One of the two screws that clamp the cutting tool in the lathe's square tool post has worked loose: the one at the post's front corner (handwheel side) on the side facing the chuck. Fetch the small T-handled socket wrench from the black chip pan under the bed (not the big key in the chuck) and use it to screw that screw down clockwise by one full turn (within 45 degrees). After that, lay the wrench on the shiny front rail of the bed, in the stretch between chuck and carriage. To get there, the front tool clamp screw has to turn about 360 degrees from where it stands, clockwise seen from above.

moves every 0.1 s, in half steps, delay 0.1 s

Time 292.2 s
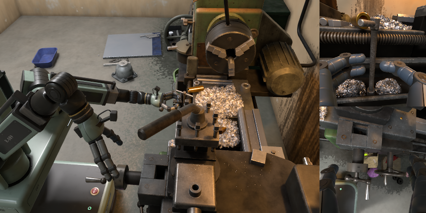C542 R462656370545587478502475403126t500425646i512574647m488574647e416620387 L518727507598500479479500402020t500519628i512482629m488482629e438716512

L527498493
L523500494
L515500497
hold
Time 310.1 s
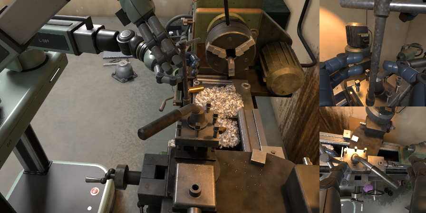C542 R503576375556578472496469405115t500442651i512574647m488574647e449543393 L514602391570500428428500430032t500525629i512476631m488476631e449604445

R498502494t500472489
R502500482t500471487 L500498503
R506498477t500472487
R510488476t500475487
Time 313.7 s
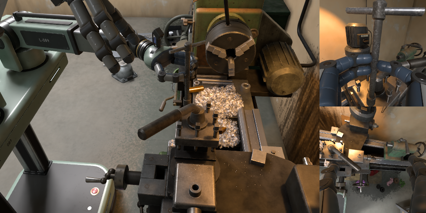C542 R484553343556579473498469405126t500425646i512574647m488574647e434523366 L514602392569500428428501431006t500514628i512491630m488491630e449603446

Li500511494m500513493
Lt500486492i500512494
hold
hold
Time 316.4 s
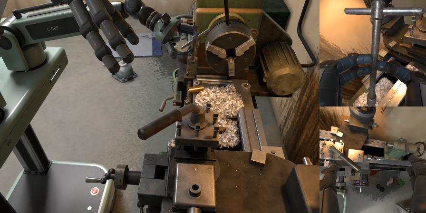C542 R484553343556579473498469405126t500425646i512574647m488574647e434523366 L524615438576541449435552444004t500513629i512492630m488492630e454596472

L515604511542508522500
L514602502541510523500
L514600495541512523500
L514598492541514523500
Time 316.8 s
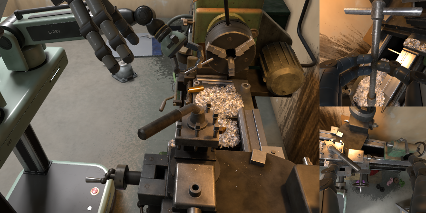C542 R484553343556579473498469405126t500425646i512574647m488574647e434523366 L526635440567562459426555462004t500513629i512492630m488492630e462601468

L514598492538514522500
L514598492538514522500
L513598491538514522500
L513596491538516522500
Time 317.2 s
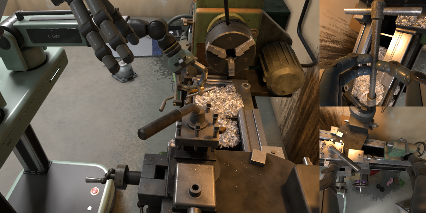C542 R484553343556579473498469405126t500425646i512574647m488574647e434523366 L529654439554579471416551482004t500513629i512492630m488492630e473608460

L511594492538516522500
L513596494538514522500
L511598495535512522500
L509600496529510521500
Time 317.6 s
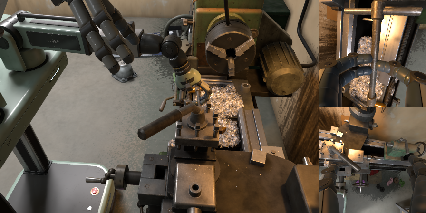C542 R484553343556579473498469405126t500425646i512574647m488574647e434523366 L531673438540591487408540501004t500513629i512492630m488492630e484618451

L506594498520506518500
L504584499511504512500
L503564500
L500544500
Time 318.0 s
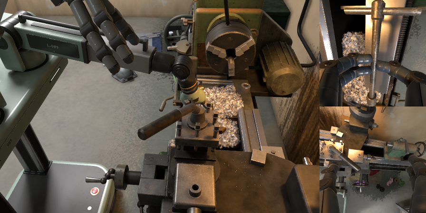C542 R484553343556579473498469405126t500425646i512574647m488574647e434523366 L532690438530595497405530509004t500513629i512492630m488492630e490630447

L500532500
L500522500
L498514501
hold
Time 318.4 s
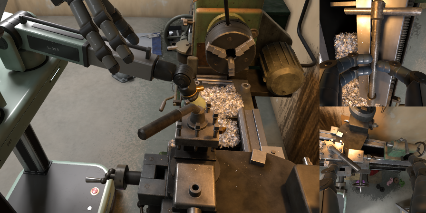C542 R484553343556579473498469405126t500425646i512574647m488574647e434523366 L532696438530595497405530510004t500513629i512492630m488492630e490634447

hold
hold
L500498500
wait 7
Lt500487492m500511493
Lt500493496i500506496m500506497
L500500500t500501500i500500501m500500501
Lt500502500i500498500m500498500
Lt500504500i500496500m500496500
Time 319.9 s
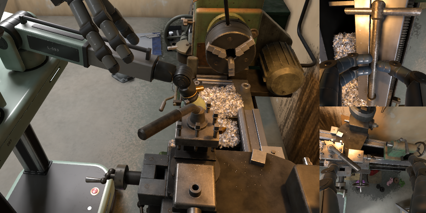C542 R484553343556579473498469405126t500425646i512574647m488574647e434523366 L532696438530595497405530510007t500515629i512491631m488491631e490634447

Lt500511500i500487499m500487499
Lt500523502i500474500m500473500
L498502501501500502500t500527504i500479501m500479501
L498502501t500525504i500487501m500487501
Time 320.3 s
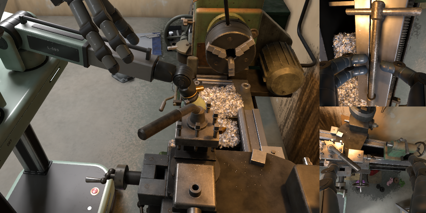C542 R484553343556579473498469405126t500425646i512574647m488574647e434523366 L532696438530595496405530510035t500526628i512474631m488474631e490634446

Lt500520505m500497501
Lt500517505
hold
L497510502t500512505
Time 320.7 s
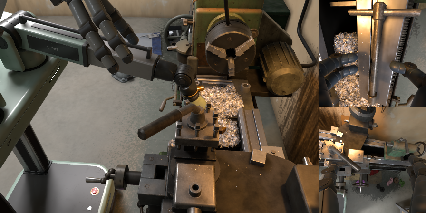C542 R484553343556579473498469405126t500425646i512574647m488574647e434523366 L532695438529596497405529510054t500538630i512467632m488467632e491633446

hold
L497508502t500510506
L497500502
L498486501t500508505
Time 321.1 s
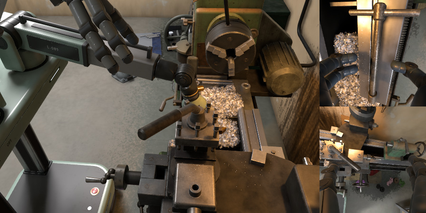C542 R484553343556579473498469405126t500425646i512574647m488574647e434523366 L532695438528596497405528510055t500539632i512467632m488467632e491632446

L493464500t500506504
L484438502
L466412504t500492497
L446400506t500489495
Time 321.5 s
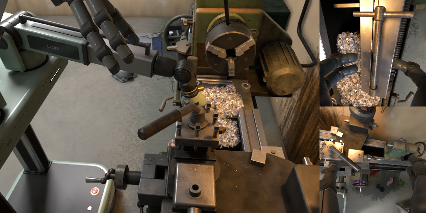C542 R484553343556579473498469405126t500425646i512574647m488574647e434523366 L531687438529596497405529510062t500546637i512467632m488467632e488624447

L434400507t500490495
L433410506
L445428505
L459446504
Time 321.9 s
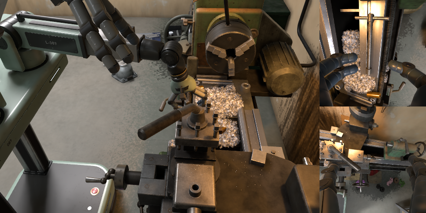C542 R484553343556579473498469405126t500425646i512574647m488574647e434523366 L519670439529596497405530510051t500535631i512467632m488467632e476610448

L475466503
hold
hold
hold
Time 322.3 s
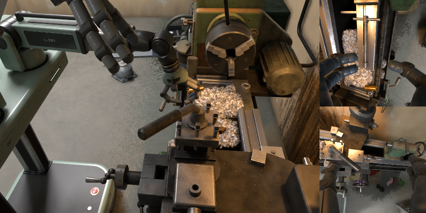C542 R484553343556579473498469405126t500425646i512574647m488574647e434523366 L515664439529596497405529510051t500535631i512467632m488467632e473607449

hold
hold
hold
hold
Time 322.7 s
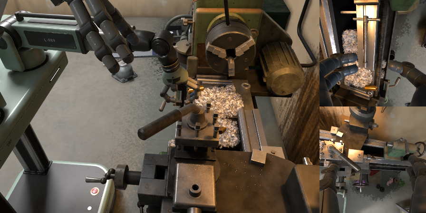C542 R484553343556579473498469405126t500425646i512574647m488574647e434523366 L515664439529596497405529510051t500535631i512467632m488467632e473607449

hold
hold
hold
hold
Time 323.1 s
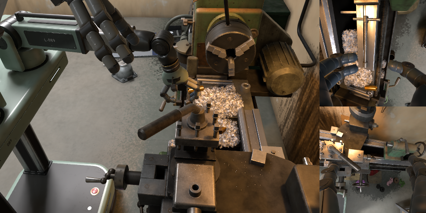C542 R484553343556579473498469405126t500425646i512574647m488574647e434523366 L515664439529596497405529510051t500535631i512467632m488467632e473607449

done
